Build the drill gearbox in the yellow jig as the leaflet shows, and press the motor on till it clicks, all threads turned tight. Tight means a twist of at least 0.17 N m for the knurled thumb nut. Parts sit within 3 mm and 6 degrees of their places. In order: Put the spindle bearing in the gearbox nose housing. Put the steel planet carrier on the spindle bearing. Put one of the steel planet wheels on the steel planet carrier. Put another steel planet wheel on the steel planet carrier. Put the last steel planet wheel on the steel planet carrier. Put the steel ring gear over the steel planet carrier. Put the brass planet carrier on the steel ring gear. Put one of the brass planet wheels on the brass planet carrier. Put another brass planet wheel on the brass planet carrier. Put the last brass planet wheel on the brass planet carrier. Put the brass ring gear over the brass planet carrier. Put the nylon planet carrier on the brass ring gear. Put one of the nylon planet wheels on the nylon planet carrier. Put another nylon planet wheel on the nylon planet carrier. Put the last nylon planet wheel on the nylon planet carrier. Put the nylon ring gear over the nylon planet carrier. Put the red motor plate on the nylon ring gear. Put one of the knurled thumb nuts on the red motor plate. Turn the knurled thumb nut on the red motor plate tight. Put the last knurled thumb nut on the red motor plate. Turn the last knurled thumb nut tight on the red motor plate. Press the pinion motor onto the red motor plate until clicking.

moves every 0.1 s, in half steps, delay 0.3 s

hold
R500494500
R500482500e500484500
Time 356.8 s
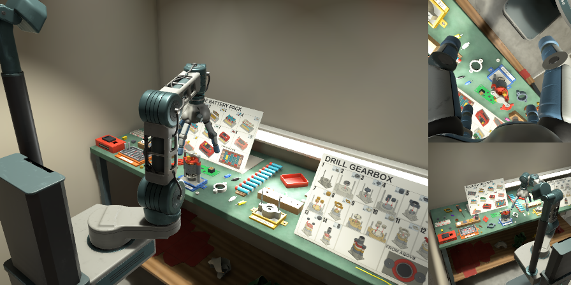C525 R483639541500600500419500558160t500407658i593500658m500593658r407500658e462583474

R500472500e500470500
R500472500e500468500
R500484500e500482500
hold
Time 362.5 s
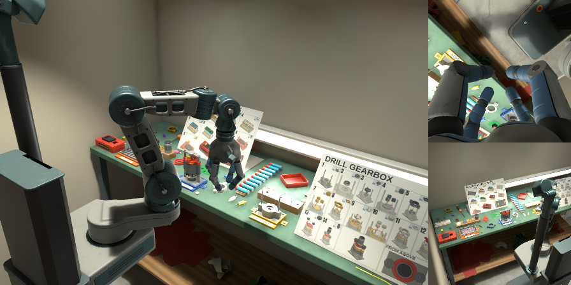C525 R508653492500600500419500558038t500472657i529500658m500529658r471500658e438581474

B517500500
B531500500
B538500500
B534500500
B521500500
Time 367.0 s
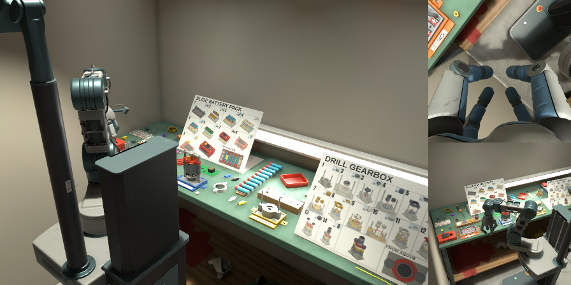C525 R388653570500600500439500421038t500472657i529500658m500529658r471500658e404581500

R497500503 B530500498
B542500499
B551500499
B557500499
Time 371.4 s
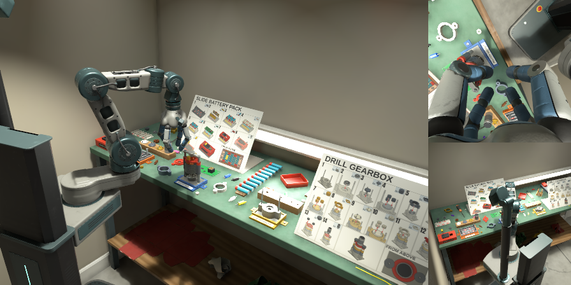C525 R462653560500600500409500541038t500472657i529500658m500529658r471500658e397581529

B500500458
B500500464
R500500503 B500500469
B500500476
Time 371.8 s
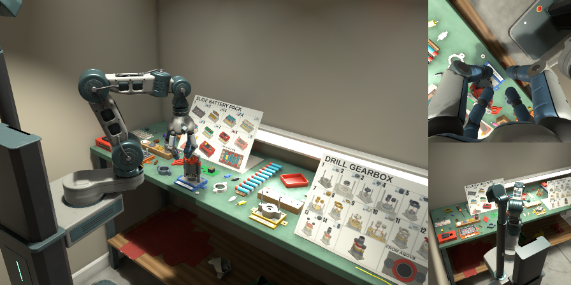C525 R470653545500600500417500555038t500472657i529500658m500529658r471500658e401581524

B500500483
B500500489
B501500495
B509500499
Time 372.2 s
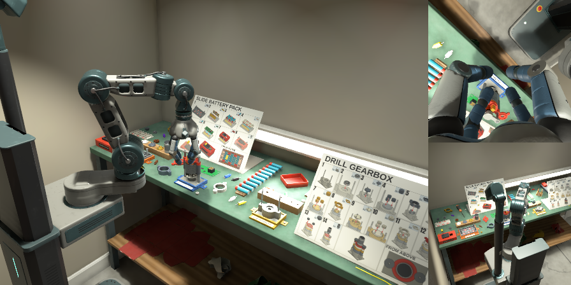C525 R473653535500600500422500563038t500472657i529500658m500529658r471500658e402581521

B523500501
B537500501
B545500500
B544500500
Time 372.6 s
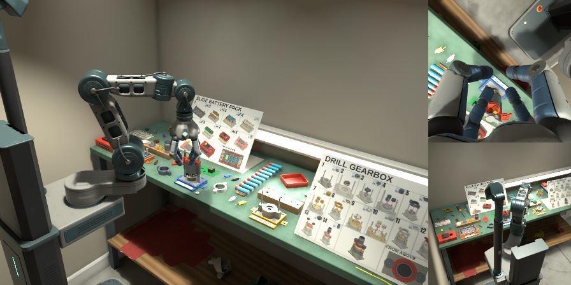C525 R474652534500600500424500565038t500472657i529500658m500529658r471500658e403581522

B534500500
B519500500
hold
hold
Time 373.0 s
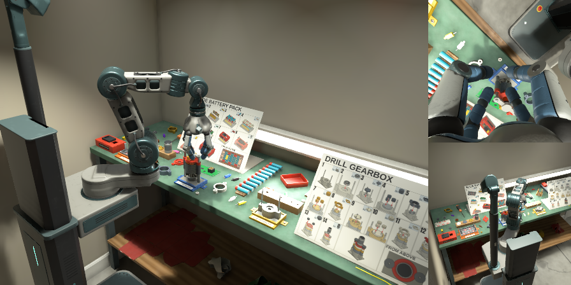C525 R486653548500600500424500565038t500472657i529500658m500529658r471500658e415581535

hold
hold
hold
hold
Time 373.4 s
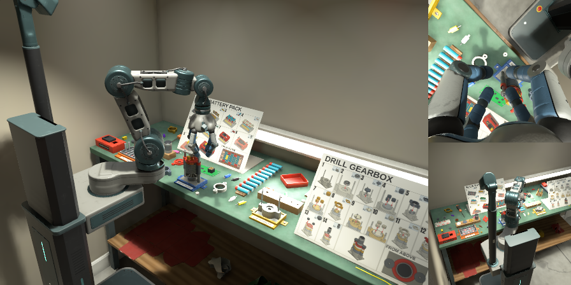C525 R489652552500600500424500565038t500472657i529500658m500529658r471500658e418581539

R494502517500502500500
R486504538500504500500
R478504561500508500500
R471506575500510500500
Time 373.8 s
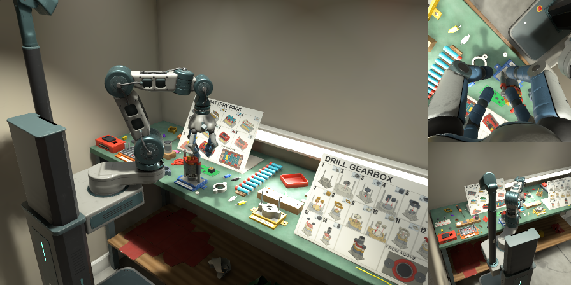C525 R489653552500600500424500565038t500472657i529500658m500529658r471500658e418581539

R465508589500512500500
R459508600500512500500
R454508604500514500500
R452510604501514501500
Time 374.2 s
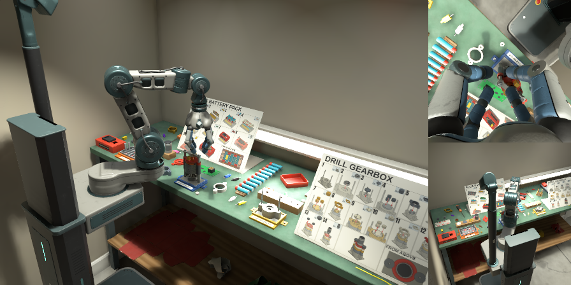C525 R485654563500600500427500569038t500472657i529500658m500529658r471500658e416581541

R452512604501514501500
R450512603503514500500
R450512603503514500500
R450512600503514500500
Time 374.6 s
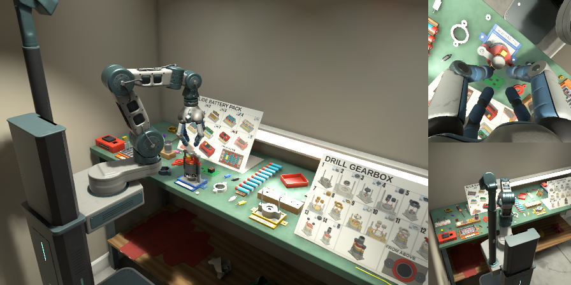C525 R475655584500600499434501575038t500472657i529500658m500529658r471500658e415581546

R450516600501514501500
R449518601500514500500
R449518601500514500500
R448518600503514500500
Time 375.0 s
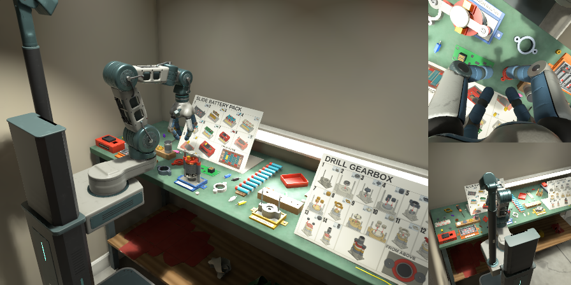C525 R465658605500600500443500582038t500472657i529500658m500529658r471500658e416579554

R448518600503514500500
R448520600503514500500
R448522600501512501500
R449524598501512501500
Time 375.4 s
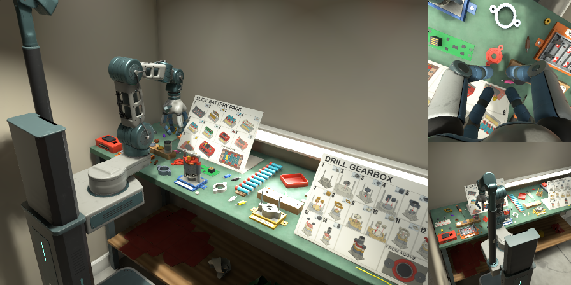C525 R455661624500600499450501587038t500472657i529500658m500529658r471500658e417578568

R449524598501514499500
R449524598501514499500
R449524598503514500500
R449526598503514500500
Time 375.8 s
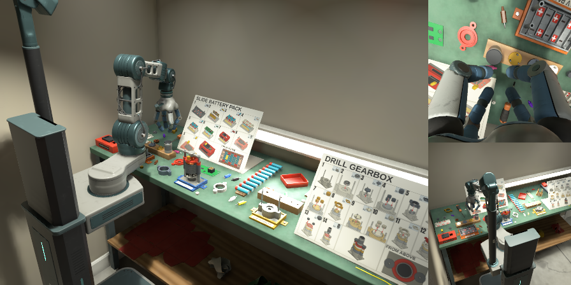C525 R442666647500600499460501592038t500472657i529500658m500529658r471500658e418578584

R449526598501514501500
R450528600501514501500
R453528600503514500500
R452526598501514499500
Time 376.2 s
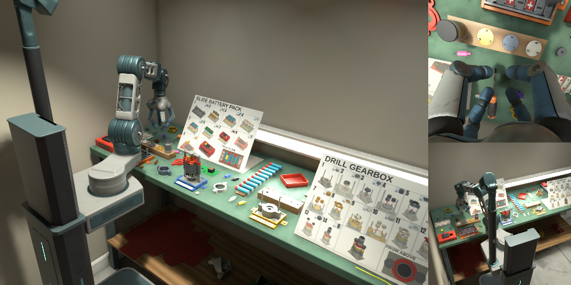C525 R431672668500600499470501595038t500472657i529500658m500529658r471500658e415583602

R452524596501514499500
R458524590503512500500
R465522578503510500500
R473518565503510500500
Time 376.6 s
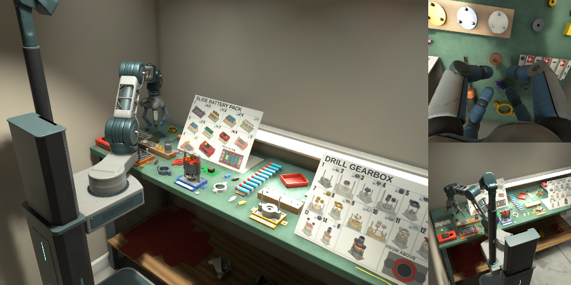C525 R420677689500600499480501598038t500472657i529500658m500529658r471500658e411594620

R479512549
R486508535503504500500
R493504520
R498500507500502500500
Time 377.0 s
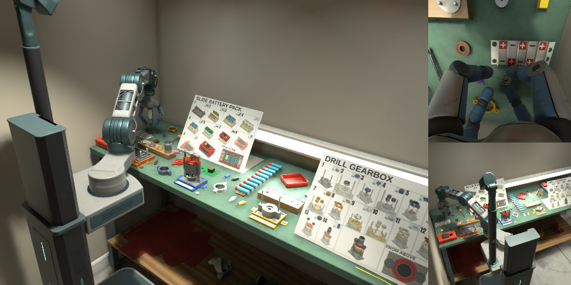C525 R412682705500600499488501599038t500472657i529500658m500529658r471500658e407610634

hold
hold
hold
R511496485
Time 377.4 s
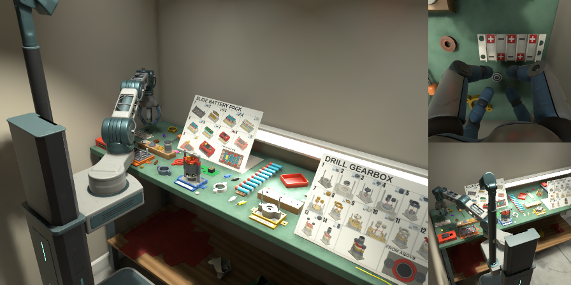C525 R410683710500600500490500600038t500472657i529500658m500529658r471500658e405618638

R518492467500498500500
R528486447
R534482434500496500500
R542478418
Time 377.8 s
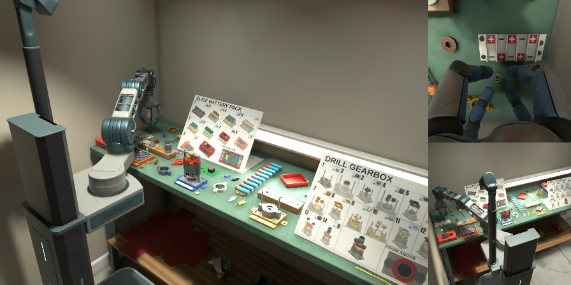C525 R411683709500600500490500600038t500472657i529500658m500529658r471500658e406616637

R548474407500496500500
R551474405e516432423
R552474403497496500500e515444424
R551474405497496500500e515454424
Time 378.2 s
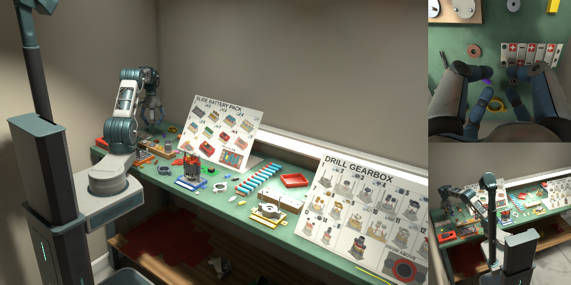C525 R418680696500600500488500599038t500472657i529500658m500529658r471500658e410599626

R552474403497496500500
R554474405
R552474406497496500500
R552474406
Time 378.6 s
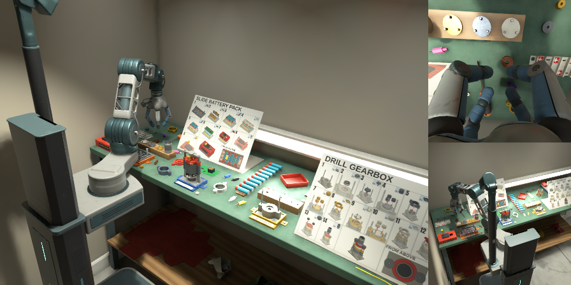C525 R428674677500600501485499599038t500472657i529500658m500529658r471500658e413586609

R554474405497496500500
R554476405497496500500
R552478406499496501500
R552478406499496501500
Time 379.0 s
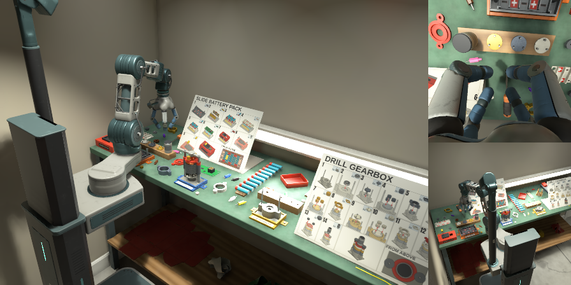C525 R439668657500600501483499599038t500472657i529500658m500529658r471500658e416580592

R552478406497496500500
R551480405497496500500
R550480403497496500500
R551482402499496501500
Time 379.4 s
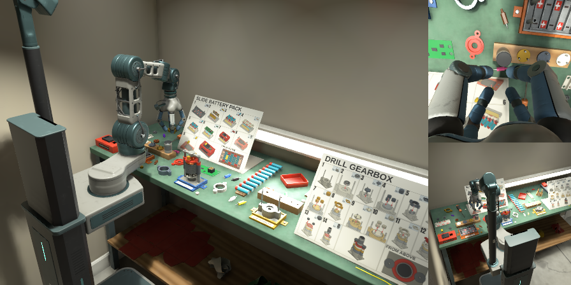C525 R451664637500600501480499598038t500472657i529500658m500529658r471500658e417578576

R550484403499496501500
R548486404497496500500e489506461
R547486403497496500500
R544488400
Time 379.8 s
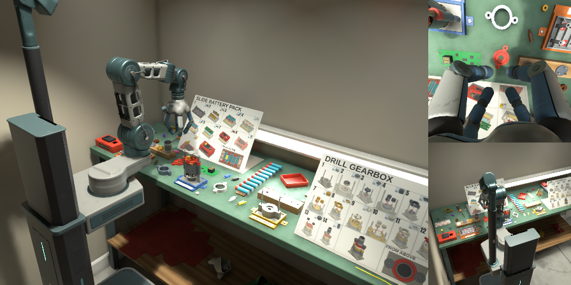C525 R461659617500600501477499597038t500472657i529500658m500529658r471500658e415578563

R544490397499496499500
R541490397
R538492400499496501500
R537492398499496501500
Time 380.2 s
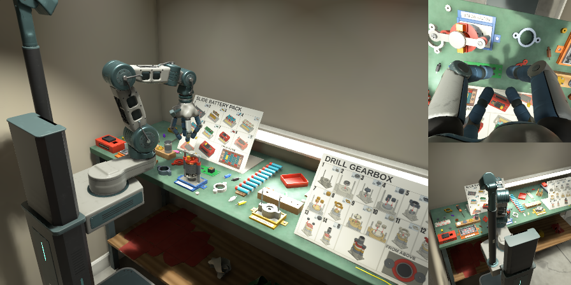C525 R471657596500600500474500597038t500472657i529500658m500529658r471500658e413580555

R536494397
R533494397499496499500
R530496397
R528496398497496500500
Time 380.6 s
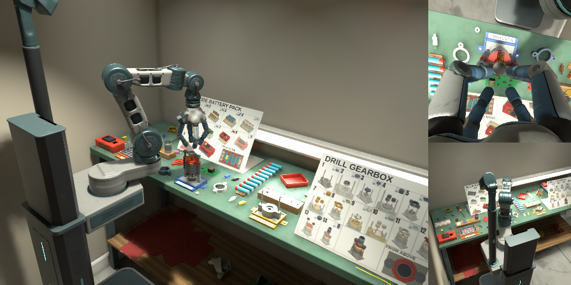C525 R479655575499600501471499596038t500472657i529500658m500529658r471500658e413581549

R525496403
R521496419499498499500
R516496431
R511496450500498500500
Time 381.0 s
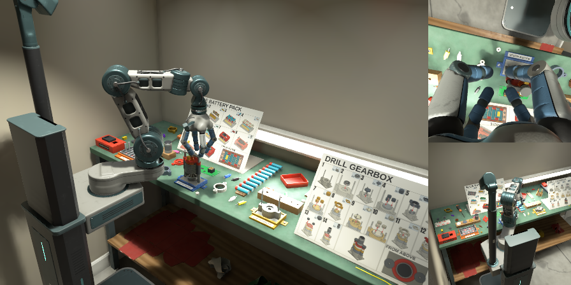C525 R486654553500600500469500595038t500472657i529500658m500529658r471500658e415582544

R507498464
R505500482
hold
hold
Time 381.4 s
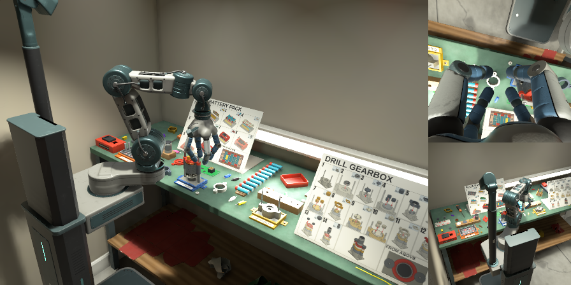C525 R489653538500600501467499594038t500472657i529500658m500529658r471500658e418581541

hold
hold
B496500500
B483500500
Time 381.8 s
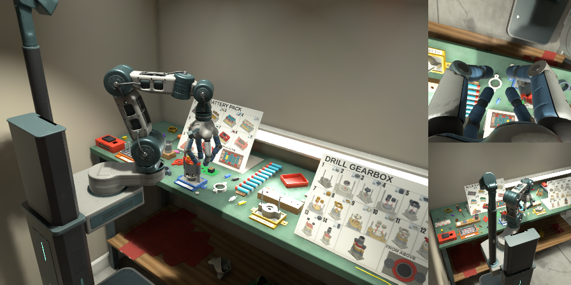C525 R490653536500600500467500594038t500472657i529500658m500529658r471500658e419581541

R497498497 B468500500
B458500501
B457500501
B466500501
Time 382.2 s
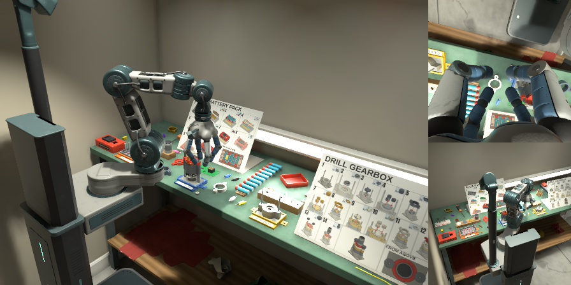C525 R489653534499600500467500594038t500472657i529500658m500529658r471500658e417581538

B482500500
B496500502
B501500507
B501500515
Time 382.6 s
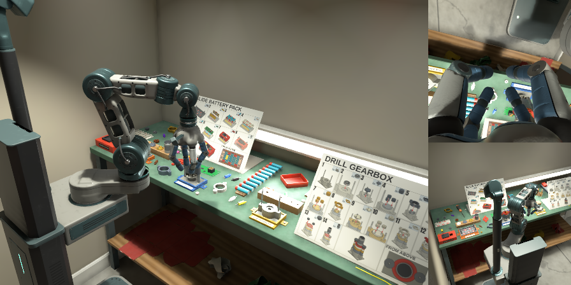C525 R476653520500600500467500594038t500472657i529500658m500529658r471500658e405581525

B500500522
B500500528
B500500534
R500500503 B500500541
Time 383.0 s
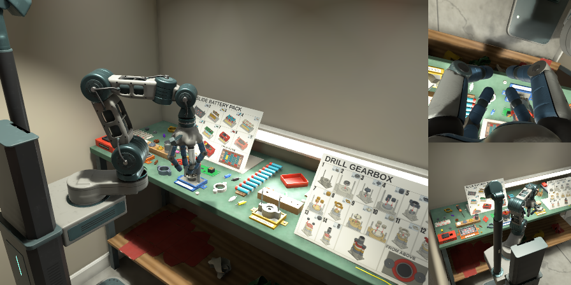C525 R476653522500600500465500594038t500472657i529500658m500529658r471500658e404581525

B500500546
B500500551
B500500556
B500500562
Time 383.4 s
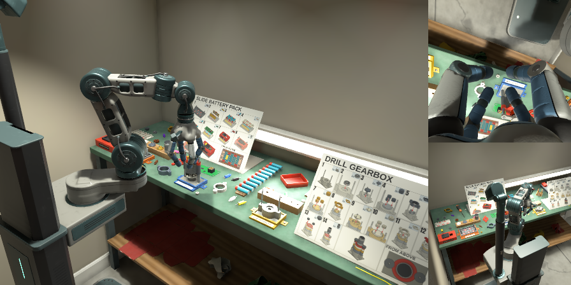C525 R474653532500600500456500590038t500472657i529500658m500529658r471500658e402581528

B500500566
B500500569
B500500573
B500500576
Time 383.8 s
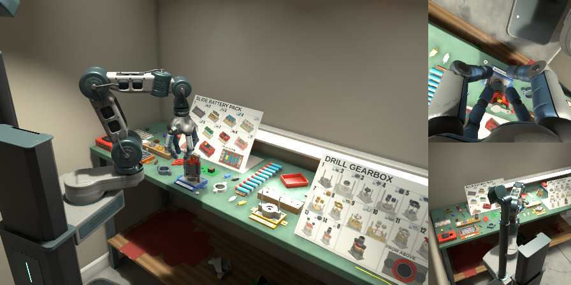C525 R468653549500600500441500581038t500472657i529500658m500529658r471500658e399581533

B500500579
B500500581
B500500583
B500500584
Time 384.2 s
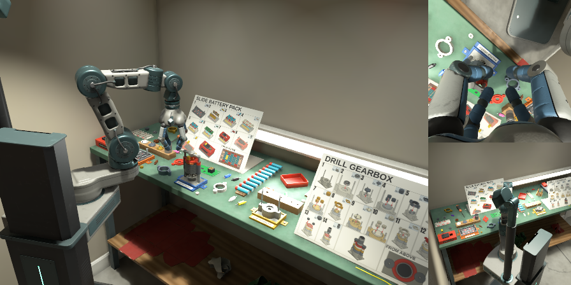C525 R457653569500600500425500566038t500472657i529500658m500529658r471500658e393581537

B500500584
B500500584
B500500583
B500500582
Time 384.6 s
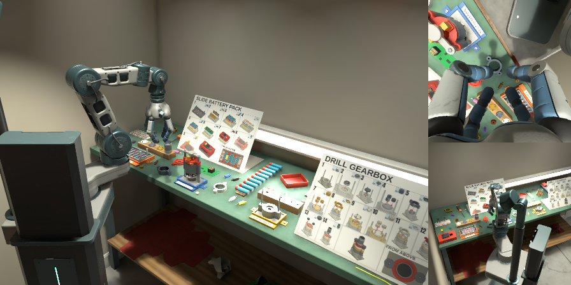C525 R440653588500600500411500545038t500472657i529500658m500529658r471500658e385581541

B500500580
B500500578
B500500575
B500500572
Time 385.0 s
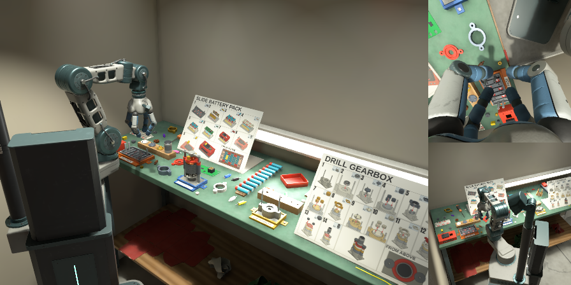C525 R418653602500600500402500521038t500472657i529500658m500529658r471500658e376581543

B500500568
B500500563
B500500558
B500500554
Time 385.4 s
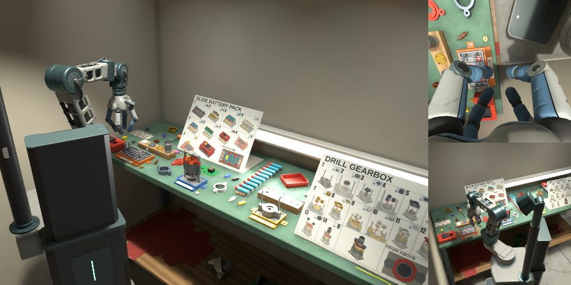C525 R395653609500600500400500498038t500472657i529500658m500529658r471500658e368581543

B500500548
B500500542
B500500536
B500500531
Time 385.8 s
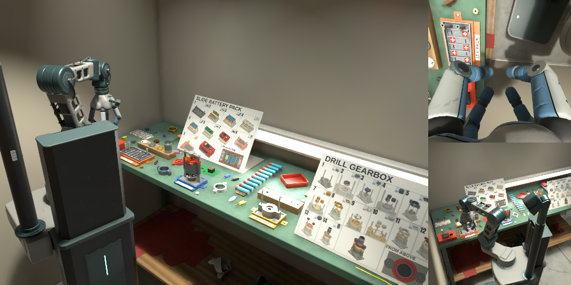C525 R376653611500600500402500480038t500472657i529500658m500529658r471500658e362581541

B500500524
R503500500 B500500517
B500500510
B501500504
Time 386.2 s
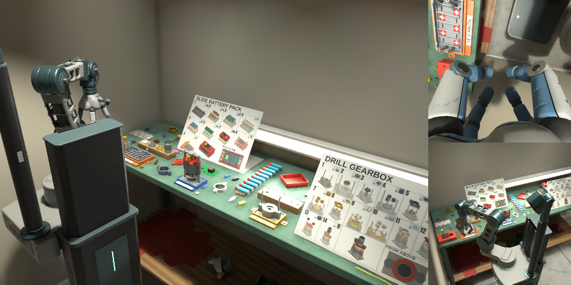C525 R364653611500600500405500468038t500472657i529500658m500529658r471500658e359581539

B509500501
B522500500
B530500500
B526500500
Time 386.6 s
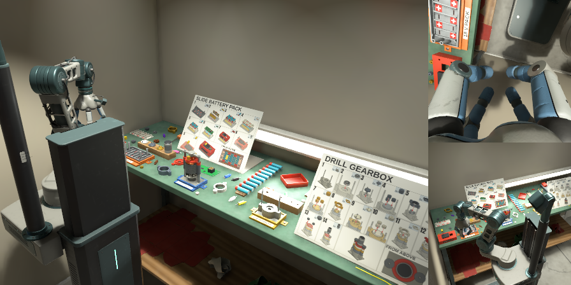C525 R361653610500600500406500465038t500472657i529500658m500529658r471500658e357581539

B513500499
B503500496
B499500490
B499500483
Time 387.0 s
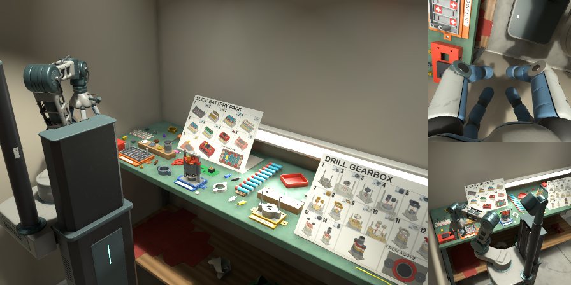C525 R352653617500600500406500465038t500472657i529500658m500529658r471500658e349581545

B500500476
B500500469
B500500463
R503500500 B500500457
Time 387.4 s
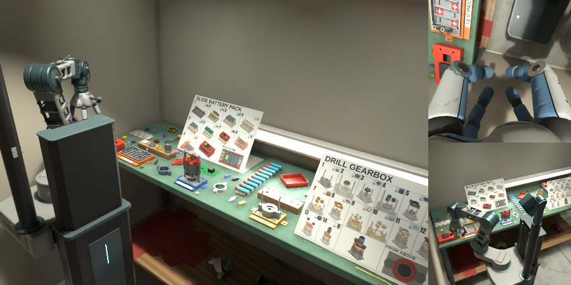C525 R354653618500600500406500466038t500472657i529500658m500529658r471500658e350581546

B500500451
B500500446
B500500441
B500500437
